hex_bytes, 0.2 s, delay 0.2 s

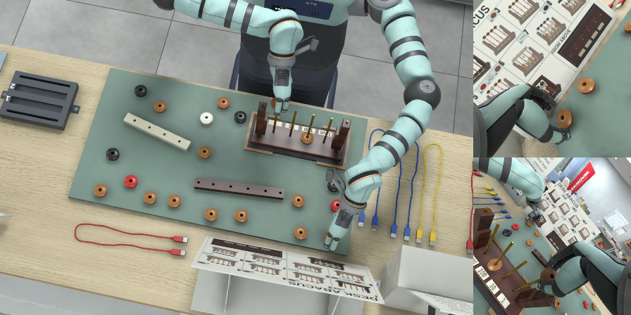R 157 1526 818, 0 100 0, -7 0 -100, 24, tips 13 20 104, 18 55 105, 3 59 105. L 295 1685 527, 0 100 0, 38 0 92, 49, tips 13 -8 105, 18 -70 106, 3 -70 105. Base. Camera 2583, 3 92 40, 100 -3 0

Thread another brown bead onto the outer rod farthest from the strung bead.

7F57FC7FC800800800E278008008008008008008008008008137FD80280080080063B800800800800800800800800800800800800
